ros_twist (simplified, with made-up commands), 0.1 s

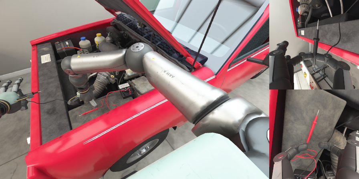R 606 48 1060, 7 4 -100, 87 48 9, 26, tips 0 -25 129, 23 99 133, 0 19 131, -23 103 129. L 686 325 1202, 85 -3 -52, -52 1 -85, 3, tips 0 12 128, 23 -78 145, 0 -8 130, -23 -78 145. Base. Head -25 48. Camera 128 -30 1645, 60 -28 -74, -42 -91 0

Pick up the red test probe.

right_twist: {linear: {x: -0.006, y: 0.000, z: 0.004}, angular: {x: -0.01, y: -0.01, z: -0.06}}
right_gripper: {position: 0.020}
right_thumb: {thumb_x: 0.000, thumb_y: 0.022, thumb_z: 0.001}
right_index: {index_x: 0.000, index_y: 0.000, index_z: 0.000}
right_middle: {middle_x: 0.000, middle_y: 0.000, middle_z: 0.000}
right_ring: {ring_x: 0.000, ring_y: 0.000, ring_z: 0.000}
left_twist: {linear: {x: 0.000, y: 0.000, z: 0.000}, angular: {x: 0.00, y: 0.00, z: 0.00}}
left_gripper: {position: 0.000}
left_thumb: {thumb_x: 0.000, thumb_y: 0.000, thumb_z: 0.000}
left_index: {index_x: 0.000, index_y: 0.000, index_z: 0.000}
left_middle: {middle_x: 0.000, middle_y: 0.000, middle_z: 0.000}
left_ring: {ring_x: 0.000, ring_y: 0.000, ring_z: 0.000}
cmd_vel: {linear: {x: 0.000, y: 0.000}, angular: {z: 0.00}}
head: {pan: 0.00, tilt: 0.00}
